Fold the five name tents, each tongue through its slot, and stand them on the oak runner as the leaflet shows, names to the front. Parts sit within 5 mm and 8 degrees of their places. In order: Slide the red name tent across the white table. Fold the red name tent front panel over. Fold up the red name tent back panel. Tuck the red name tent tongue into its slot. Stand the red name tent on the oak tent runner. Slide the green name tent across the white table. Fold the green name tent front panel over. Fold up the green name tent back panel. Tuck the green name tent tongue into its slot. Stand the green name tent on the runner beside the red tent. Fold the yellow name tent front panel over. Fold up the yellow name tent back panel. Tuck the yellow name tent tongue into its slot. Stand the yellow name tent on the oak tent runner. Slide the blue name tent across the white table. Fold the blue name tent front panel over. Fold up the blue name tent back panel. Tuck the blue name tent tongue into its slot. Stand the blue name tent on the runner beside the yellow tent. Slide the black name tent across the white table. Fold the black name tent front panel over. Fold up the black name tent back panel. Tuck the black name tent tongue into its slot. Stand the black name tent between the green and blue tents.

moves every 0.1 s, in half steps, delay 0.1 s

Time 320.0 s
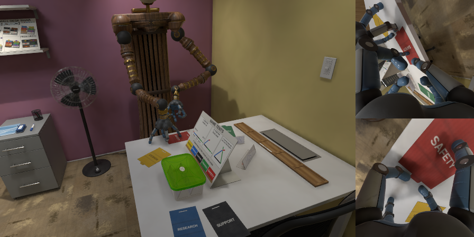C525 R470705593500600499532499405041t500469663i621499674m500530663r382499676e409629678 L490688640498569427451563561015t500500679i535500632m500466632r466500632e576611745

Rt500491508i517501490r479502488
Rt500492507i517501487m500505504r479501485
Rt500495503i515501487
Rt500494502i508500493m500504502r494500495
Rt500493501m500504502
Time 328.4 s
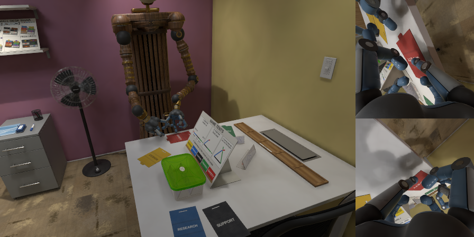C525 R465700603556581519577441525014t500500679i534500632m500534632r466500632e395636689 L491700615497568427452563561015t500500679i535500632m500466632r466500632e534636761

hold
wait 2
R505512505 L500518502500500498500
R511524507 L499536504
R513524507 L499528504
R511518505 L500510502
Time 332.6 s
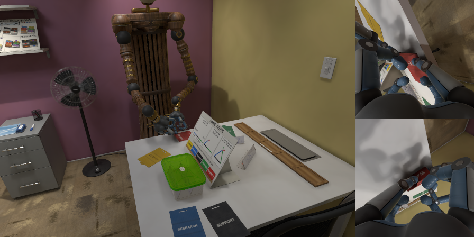C525 R483695600549581533567441545015t500499679i534500632m500534632r466500632e406626670 L491704616498568427452564560015t500500679i535500632m500466632r466500632e533636761

R546484497
R541492502
R532498506t500502499
R524502510
R522496510498498500500
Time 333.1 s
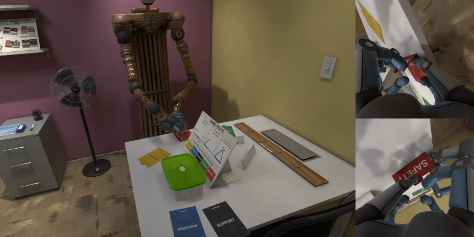C525 R494692600548581534567441545014t500500679i534500632m500534632r466500632e410623668 L491704616498568427452564560015t500500679i535500632m500466632r466500632e533636761

R522490510498494500500
R522492510
R524496510
R522500510 L498506501
R518504509t500499500 Lt500513506
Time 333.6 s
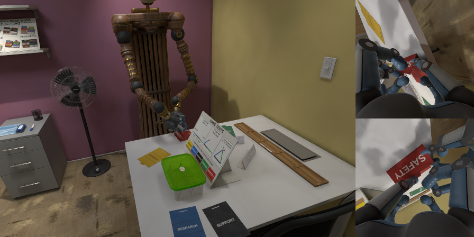C525 R501691602548581534566441547013t500502678i534500632m500534632r466500632e413622667 L491704616498568427452564560015t500500679i535500632m500466632r466500632e533636761

R511508507
R505510505
R503508505496504507500 Lt500512506
R503504503492506515500
R501502502491506518500t500498501
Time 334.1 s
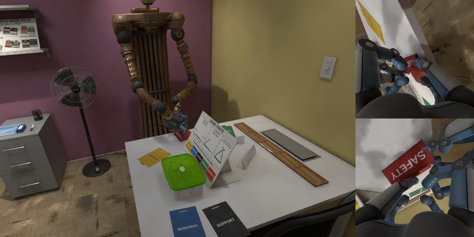C525 R503693603545583532569445547013t500502677i534500632m500534632r466500632e415622668 L491704616498568427452564560015t500500679i535500632m500466632r466500632e533636761

R501502502491506518500t500498502
R501502502495504511500
R500498502t500497502
R498486501501498494500 L498504501
R494476499505496489500t500497501 L498502501
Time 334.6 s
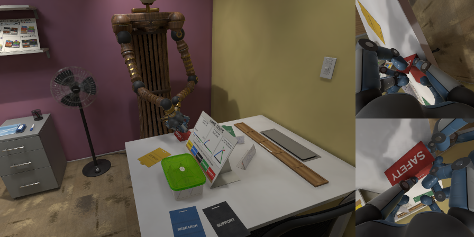C525 R504694603537589527575454547015t500500679i534500632m500534632r466500632e415623669 L491704616498568426452564560015t500500679i535500632m500466632r466500632e533636761

R481466493505496487500 L498502501
R466460488505496489500t500501499 L498500501
R445466480507496487500t500502499 Lt500511505
R433478478507496487500
R454490485504496491500
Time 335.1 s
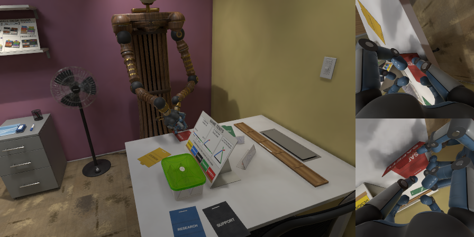C525 R495685600546582532568443547015t500499679i534500632m500534632r466500632e409624668 L491703616498568427452564560016t500502680i535500632m500466632r466500632e534636761

Lt500509504
R500500502
Lt500508504
R496498501500504500500 L498500501
R474496498503524497500 L502492500
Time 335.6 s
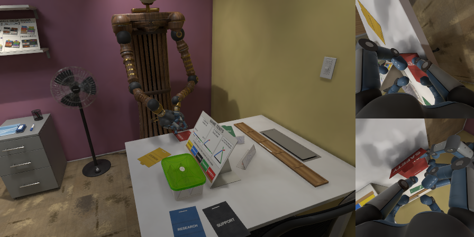C525 R491684599548581534566441547015t500500679i534500632m500534632r466500632e408624668 L491703616498568427452564560016t500502680i535500632m500466632r466500632e534636761

R449496498507546496500 L507486498t500507503
R437500511508556494500 L507482498t500506503
R441504531508558492500 L510478500500502498500t500499500e506498499
R451512550508556492500 L520478517499520494500t500493497e535488517
R460518562508554494500 L535478533499542487500t500494497e571474530
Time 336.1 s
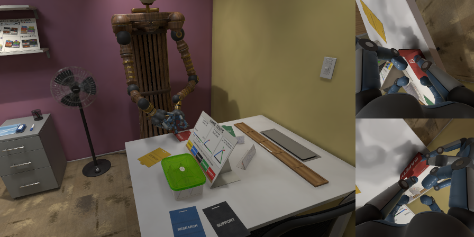C525 R478684602563576513576436510015t500500679i534500632m500534632r466500632e396637694 L493699615497568427455564562022t500507683i535500632m500466632r466500632e538635763

R478526573508554494500 L546486538498552485500e595460525
R495532577506554491500 L551496535497556487500t500497498e610446506
R508536568506554491500 L555500528499556487500e621432484
R515536555506552493500 L559502521499556485500e626420463
R522532538506548493500 L556504514499554487500e620412447
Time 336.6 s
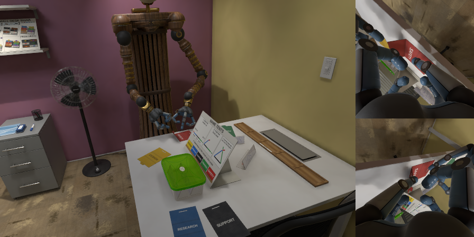C525 R476692619567573484566432468015t500500679i534500632m500534632r466500632e386641728 L506697624472569434499569573015t500500679i535500632m500466632r466500632e567620763

R528528521506546493500 L551502508498548489500e606410435
R530526512506544493500 L546502505498546489500e590408427
R530520503503540495500 L540502504500544490500e579404414
R528514496503538495500 L537502501500542490500
R527510490503538495500e518500502 L533502500499540487500
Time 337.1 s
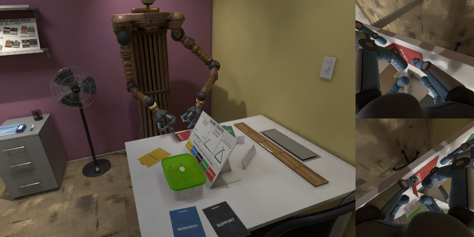C525 R484700622559571462543432441015t500500679i534500632m500534632r466500632e385641736 L518699627454573450537567564015t500500679i535500632m500466632r466500632e590596743

R528506486503542495500e524500496 L530502497499544487500e510472451
R525504481505546495500e524502487 L523504497499548487500e486510472
R519504482505536497500e521502480 L517502496499552487500e482512463
R511500480500518498500 L512502495499556485500
R504500484 L505500495499544487500
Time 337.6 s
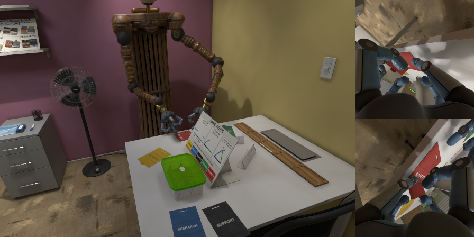C525 R490701616545571446516434427015t500500679i534500632m500534632r466500632e390641733 L525701626445579472569562538015t500500679i535500632m500466632r466500632e588593731

L499498498500520492500
hold
hold
R500498502 L500498502500500500500
hold
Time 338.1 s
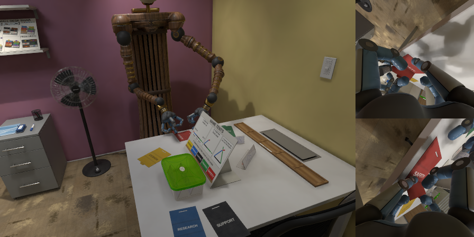C525 R490702615545571445516433427015t500500679i534500632m500534632r466500632e390641732 L526701626445581480576558527015t500500679i535500632m500466632r466500632e588592728

R500500500 L498500500
hold
hold
hold
R496512499500494500500 L490506506500494500500
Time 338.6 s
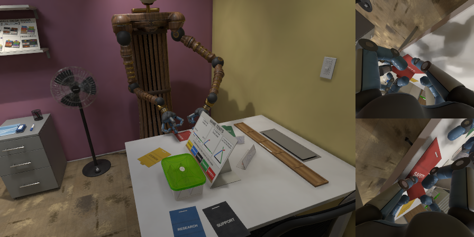C525 R490702615545571445516433427015t500500679i534500632m500534632r466500632e390641732 L526701626445581480576559527015t500500679i535500632m500466632r466500632e588592728

R496524499500490500500 L481514510500490500500
R498518500 L480518505
R498508501500498500500 L484516498500498500500
R498506501 L484510496
Rt500494503 L484502496
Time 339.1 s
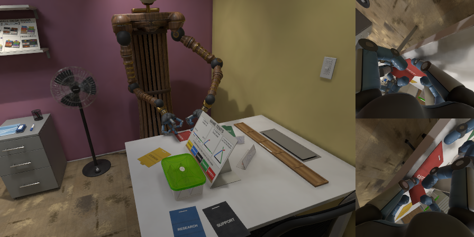C525 R490705615548570448520433428010t500505676i534500632m500534632r466500632e390641731 L522705626446581478575559531012t500498677i535500632m500466632r466500632e586595728

Rt500493504 L483500494t500503502e495498486
Rt500492505 L483498494e496498484
Rt500491505 L488492497t500504502e500496492
R498504501t500490505 L490488498t500504502e501494494
Rt500491505 L490486498
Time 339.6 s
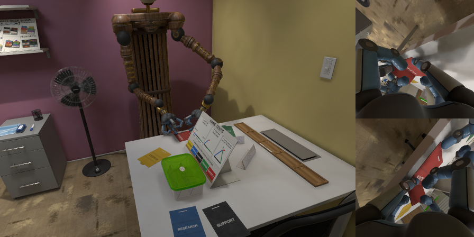C525 R490705615548570447520433428010t500504676i534500632m500534632r466500632e390641731 L519704625446581478575559531017t500502680i535500632m500466632r466500632e586593726

Rt500489506 L492484500
Rt500488506 L492482500t500498499
Rt500490505 L490478498t500497498
Rt500489505 L488474497t500496498
Rt500487506 L486472497t500494497
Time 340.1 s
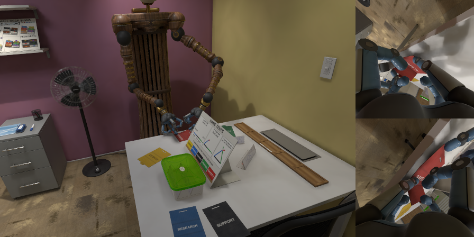C525 R490705615548570447520433428011t500504677i534500632m500534632r466500632e390641731 L518698625446581478575558531020t500505681i535500632m500466632r466500632e588590726

L485470494496508501500
R499504504t500487507 L481470493491514502500t500493496
R499504504 L477474492489516502500e498498491
R499504504t500486507 L479478493489518502500t500496498e497500489
R499502504 L496490499489518502500e496510501
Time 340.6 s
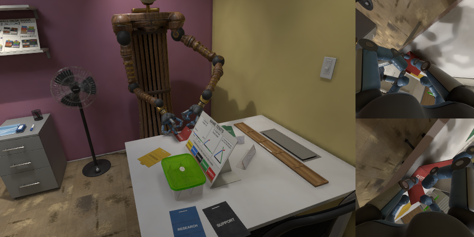C525 R490704614548570447519433428013t500502678i534500632m500534632r466500632e390641731 L514691623443579479578560518012t500497677i535500632m500466632r466500632e589588724

L518508509491518502500t500499500e493518513
R499502506t500487506 L537528515491518502500t500501500e487528518
L540542514489518502500t500502501e480534516
L520548503489516502500t500503501e470536497
L496546493492516500500t500502501
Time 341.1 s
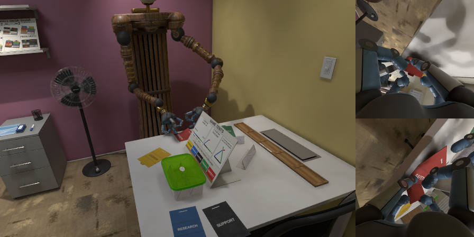C525 R490704615548570447520433428016t500499679i534500632m500534632r466500632e390641731 L521700625438576482578563498014t500499678i535500632m500466632r466500632e584596727

L478526482492516500500
L471502476490516500500
Rt500489505 L472480479490516498500
Rt500490505 L473466485490518498500
L468464486490518500500e501488478
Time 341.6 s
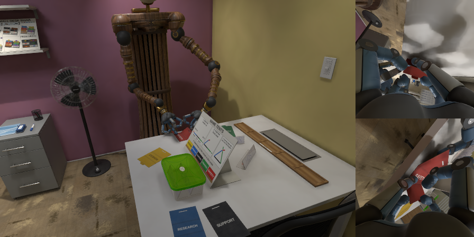C525 R490704615548570447520433428016t500499679i534500632m500534632r466500632e390641731 L514700620435575486576562480015t500500679i535500632m500466632r466500632e579598721

L463470485489516502500e496492474
Rt500490505 L459482484489516502500
L459490484492516500500
L460498486496510501500
Rt500487506 L464502487
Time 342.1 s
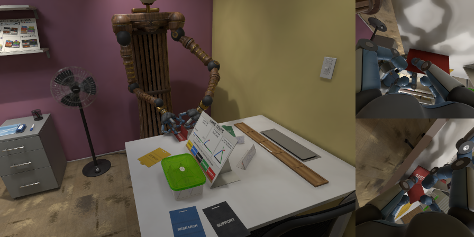C525 R490704615548570447519433428015t500500679i534500632m500534632r466500632e390641731 L504695616433573489571560464015t500500679i535500632m500466632r466500632e576598714

L471506491
Rt500488505 L477506492
Rt500489505 L485506494
R498504501
R498502501t500490505 L513494507e509492504
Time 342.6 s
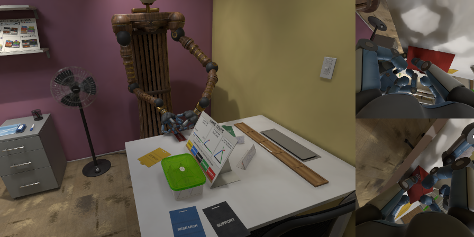C525 R490704615548570447519433428015t500499679i534500632m500534632r466500632e390641731 L499697614433573489571561464015t500500678i535500632m500466632r466500632e573599711

Rt500487505 L535488517e522488518
R497502503t500488505 L552494523t500500501e520494526
R497500503t500489504 L553506525500498500500e514502526
R498498501t500492503 L537508517504492501500
R499496498t500493503 L517504506508486502500t500501500
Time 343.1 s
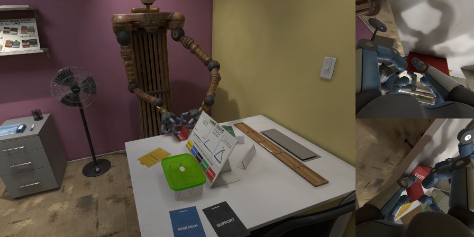C525 R490703615548570447520433428019t500495680i534500632m500534632r466500632e390641731 L511697619433573488572561467015t500500679i535500632m500466632r466500632e578598718

R497494495t500493504 L510500500510484502500t500500499
R497492495t500495503 L508498502510484500500
R497490495 L506498499508484500500
R497488495t500501500 L503498497508482502500
R499488496t500505498 L500498498510482502500
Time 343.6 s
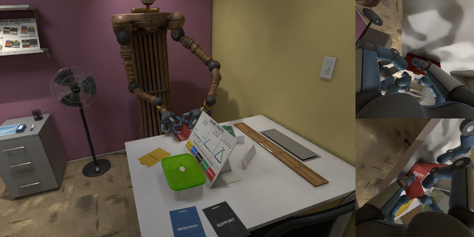C525 R490701613548571448520434428025t500490684i534500632m500534632r466500632e390641730 L514697618434573483575564485015t500500678i535500632m500466632r466500632e580598721

R496488499t500509496 L500498498510484502500
R485490513500496498500 L499498498508484502500e502494499
R472494528501494496500t500504497 L499498498508482502500
R470496538501494494500 L500498498508482502500
R469496536501494496500 L500498498508482502500
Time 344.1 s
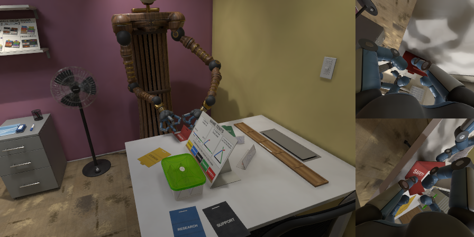C525 R486699618551570450521434428015t500500678i534500632m500534632r466500632e388640737 L514697617435573479574567503015t500500678i535500632m500466632r466500632e581597722

R467492519501494496500 L501498496510482502500
R465490502501494496500 L499500494510484502500
R463490493501494494500 L499500496508484502500
R463490491501494494500 L499498496508482502500
R467490482501494496500 L501496496510482502500e508490494
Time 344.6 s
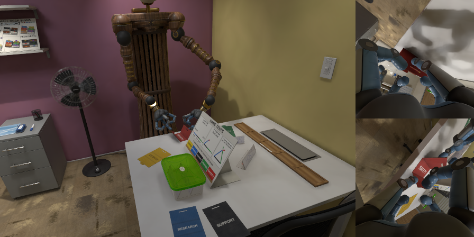C525 R477696620557568454522433429015t500500678i534500632m500534632r466500632e386639743 L515697615438574474571567521015t500500678i535500632m500466632r466500632e582597723

R472492472501494496500 L501498496510484500500
R474492465501494496500 L501498494508484500500
R476494463501494496500 L499498496508482502500
R486494457501494496500 L499498496508482502500
R497496454501494496500 L501498496510484502500
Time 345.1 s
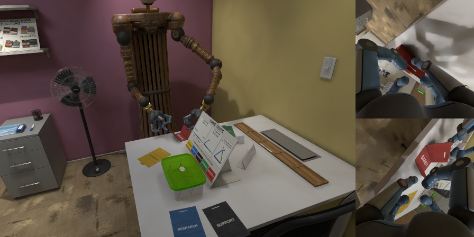C525 R471694610562566458524433430015t500500678i534500632m500534632r466500632e386641736 L515697613441575471565566539015t500500678i535500632m500466632r466500632e583594722

R502496451501494496500 L501498496510484502500
R505498454501494494500 L501498496508482502500
R509498457501494494500 L499498496508482502500
R514498458501494496500 L499498496508484502500e503486486
R516498459501494496500 L499498496508484502500
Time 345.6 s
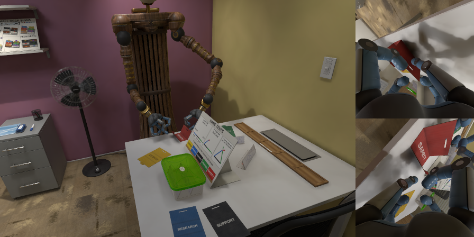C525 R474694597567564462525433430015t500500678i534500632m500534632r466500632e389641721 L516697612444577468555563555015t500500678i535500632m500466632r466500632e585592720

R515498465501496496500 L499498496508484502500
R509498480500498498500 L497498497506490501500
L498496500
hold
hold
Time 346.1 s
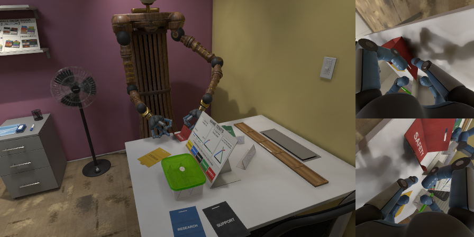C525 R476694592569563464525433430015t500500678i534500632m500534632r466500632e390641715 L516697611446578467550561561015t500500678i535500632m500466632r466500632e585590719

R498498501
hold
hold
R496498501
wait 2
L498498501
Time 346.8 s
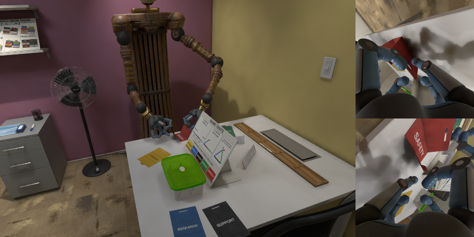C525 R476694592569563464525433430015t500500678i534500632m500534632r466500632e390641715 L516697611446577467550561561015t500500678i535500632m500466632r466500632e585590719

hold
R502500500496488501500 L498498501502496500500
R508500500488464505500 L497496503504486501500
R511502498484450508500 L497496503506480501500
R511500498481446510500 L497496503508478502500
R510500500477438511500 L498494501509476504500
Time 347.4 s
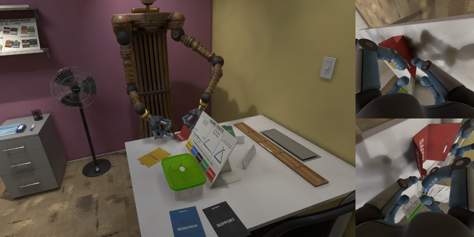C525 R478695592574564481549428451015t500499678i534500632m500534632r466500632e392640704 L516697611450578464540559570015t500500678i535500632m500466632r466500632e587588719

R511502505470422513500 L494494501511472507500e505484489
R513502507467412517500 L492496500513470507500
R513502505465406518500 L492494500515468508500
R515498508469416517500 L490494500513470507500
R521490513483454510500 L483490496
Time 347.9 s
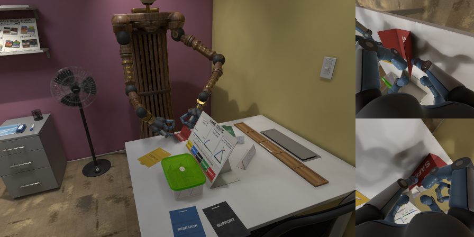C525 R482696595565574517570433525015t500499678i534500632m500534632r466500632e397632679 L515696610455580460514551585015t500500678i535500632m500466632r466500632e588584717

R529486517 L475486492
R531490518 L473488491
R527494515 L473494491
R526502512t500501500 L475498492e487502478
R522506512t500502500 L479500493
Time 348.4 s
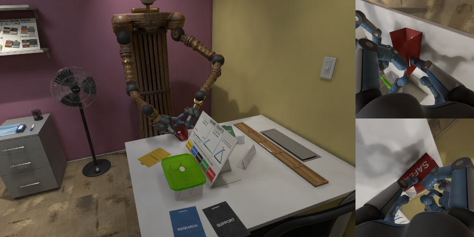C525 R491695599563576519570435530015t500500678i534500632m500534632r466500632e399631679 L509694608456580459513551585015t500500678i535500632m500466632r466500632e586585714

R514508510 L485502494
R508506508t500500501 L488502497t500500501
R503502505
Rt500503498
Rt500498500 Lt500497498
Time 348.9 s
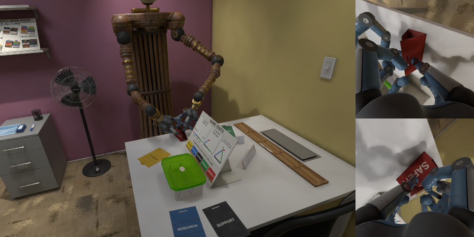C525 R493696600563576519570435530013t500502678i534500632m500534632r466500632e400631679 L506695607456580459513551585015t500500679i535500632m500466632r466500632e585585712

Rt500501499 Lt500496498
R500500502t500497501 Lt500498498
R501502502
R501502502t500497501 Lt500500499
Rt500498501 Lt500505502
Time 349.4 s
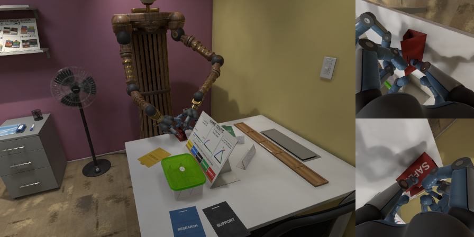C525 R493697600563576519570435530014t500500678i534500632m500534632r466500632e400631679 L507695607456580459513551585012t500497677i535500632m500466632r466500632e585586712

R500498502t500499501 Lt500505503
hold
Lt500502501
hold
hold
L496500501
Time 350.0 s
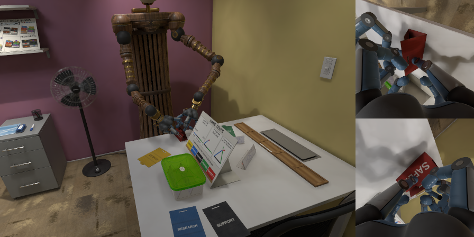C525 R494696600563576519570435530015t500500679i534500632m500534632r466500632e400631679 L507695607456580459513551585017t500502679i535500632m500466632r466500632e585585712

L494502501
Lt500499500
L494500499
hold
L494500501t500499500
